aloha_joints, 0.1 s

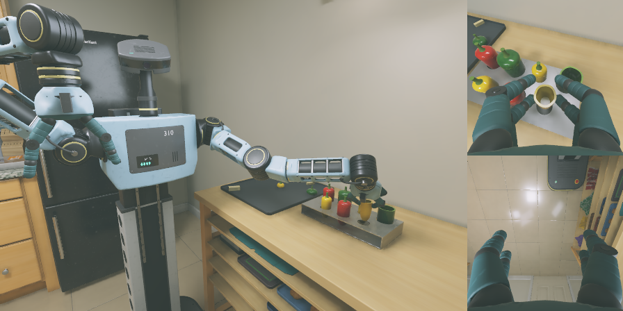R joints -11 133 39 107 -43 95 129, 382 -251 1219, 0 0 -100, 0 100 0, 112, tips 19 -66 131, 19 66 131, -19 66 131, -19 -66 131. L joints 68 1 47 40 89 85 -13, 563 550 988, -21 72 -66, 96 29 1, 27, tips 18 22 131, 19 -22 131, -19 -22 131, -19 23 131. Torso joints 711. Base. Camera 906 -276 1330, -78 58 -23, 60 80 -1
[1.195, 0.010, 0.827, 0.701, 1.559, 1.488, -0.235, 0.24, 0.018, 0.022, 0.131, 0.019, -0.022, 0.131, -0.019, -0.022, 0.131, -0.019, 0.023, 0.131, -0.194, 2.327, 0.677, 1.861, -0.747, 1.660, 2.243, 1.00, 0.019, -0.066, 0.131, 0.019, 0.066, 0.131, -0.019, 0.066, 0.131, -0.019, -0.066, 0.131, 0.711, 0.000, 0.000, 0.000]

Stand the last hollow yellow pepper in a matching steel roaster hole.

[1.170, -0.009, 0.815, 0.689, 1.543, 1.484, -0.185, 0.25, 0.018, 0.022, 0.131, 0.019, -0.022, 0.131, -0.019, -0.004, 0.124, -0.019, 0.005, 0.125, -0.194, 2.327, 0.677, 1.862, -0.747, 1.660, 2.243, 1.00, 0.019, -0.066, 0.131, 0.019, 0.066, 0.131, -0.019, 0.066, 0.131, -0.019, -0.066, 0.131, 0.711, 0.000, 0.000, 0.000]
